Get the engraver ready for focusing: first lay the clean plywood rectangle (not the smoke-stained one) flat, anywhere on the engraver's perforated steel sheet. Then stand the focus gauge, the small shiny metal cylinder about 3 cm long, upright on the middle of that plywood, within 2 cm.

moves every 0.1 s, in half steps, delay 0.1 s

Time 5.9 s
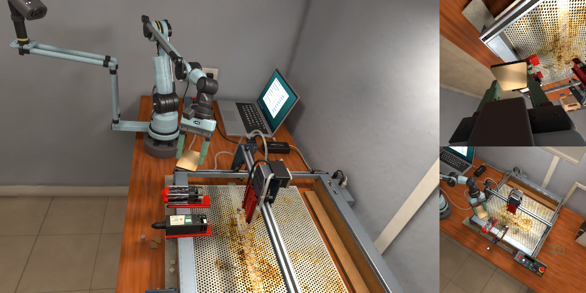C536 R502640420491589456598500481059

R601554503499452498500
R581580503499462498500
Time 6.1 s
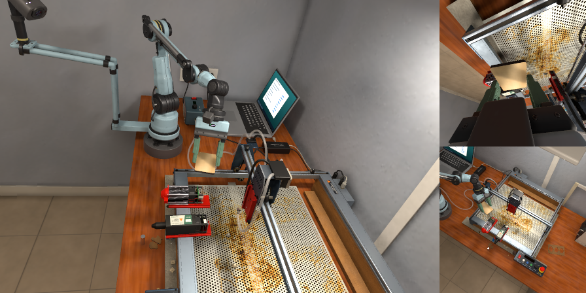C536 R517644421501589455600501504059

R555598500501474497500
R530606492502486499500
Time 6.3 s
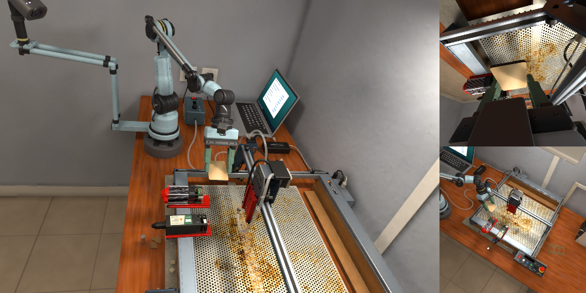C536 R524653421507589455599501517059

R513604485
R506588480
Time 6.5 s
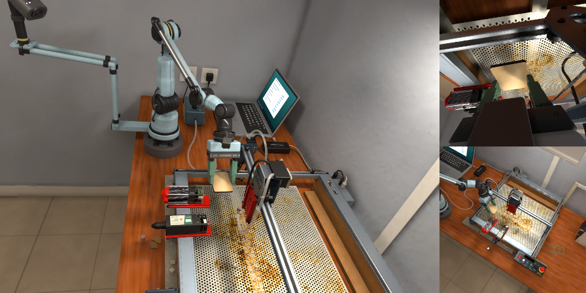C536 R527665420509589456598500521059

R504564480500500500500
R503536488
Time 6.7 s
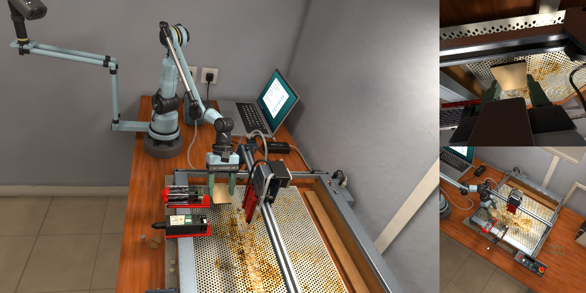C536 R527672418509589456598500521059

hold
hold
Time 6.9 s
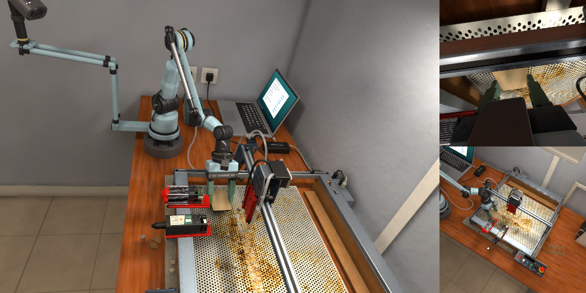C536 R528677417509589456598500521059

hold
R499500498
